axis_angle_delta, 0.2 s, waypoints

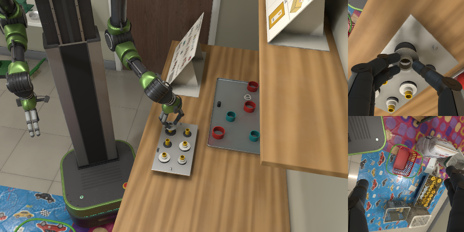R 173 -220 934, 34 0 -94, 94 0 34, 126, tips 0 -75 146, 12 74 147, -12 74 147. L 306 352 914, 0 0 -100, -13 99 0, 19, tips 0 19 145, 12 -18 146, -12 -16 146. Base. Camera 1272 18 2012, -66 23 -72, 31 95 3

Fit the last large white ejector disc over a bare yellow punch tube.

right position: 0.0 0.0 0.0; rotation: 0.24 -0.97 -0.08 0.2; index: 0.0 0.0 0.0; middle: 0.0 0.0 0.0
left position: -0.1 -0.1 -0.5; rotation: -0.66 -0.08 0.75 0.7; gripper: 0.4; thumb: 0.0 -0.5 -0.1; index: 0.0 0.5 -0.2; middle: 0.0 0.4 -0.2
base: 0.0 0.0 0.0
